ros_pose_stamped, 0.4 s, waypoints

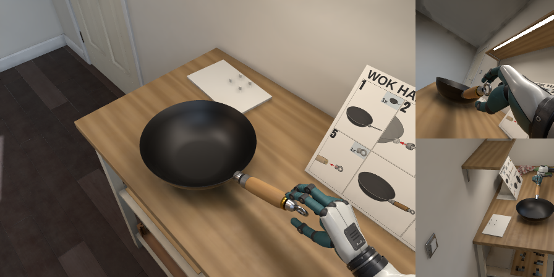R 541 -249 124, 43 79 -42, 37 27 89, 50, tips 15 14 124, 24 79 125, 6 79 125, -10 40 66, -21 39 59. Base. Camera 148 -221 732, 63 25 -74, 34 -94 -3
pose: {position: {x: 0.5408, y: -0.2486, z: 0.1241}, orientation: {x: 0.287, y: 0.793, z: 0.531, w: 0.082}}
gripper: {position: 0.0498}
thumb: {thumb_x: 0.0151, thumb_y: 0.0143, thumb_z: 0.1245}
index: {index_x: 0.0237, index_y: 0.0791, index_z: 0.1252}
middle: {middle_x: 0.0063, middle_y: 0.0791, middle_z: 0.1250}
ring: {ring_x: -0.0095, ring_y: 0.0400, ring_z: 0.0659}
little: {little_x: -0.0214, little_y: 0.0394, little_z: 0.0594}
base: {forward: 0.0000, left: 0.0000, turn_left: 0.000}

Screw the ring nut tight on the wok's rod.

pose: {position: {x: 0.5430, y: -0.2481, z: 0.1246}, orientation: {x: -0.076, y: 0.836, z: 0.428, w: 0.335}}
gripper: {position: 0.0496}
thumb: {thumb_x: 0.0152, thumb_y: 0.0144, thumb_z: 0.1245}
index: {index_x: 0.0236, index_y: 0.0794, index_z: 0.1251}
ring: {ring_x: -0.0096, ring_y: 0.0401, ring_z: 0.0654}
little: {little_x: -0.0213, little_y: 0.0395, little_z: 0.0594}
base: {forward: -0.0001, left: 0.0000, turn_left: 0.000}
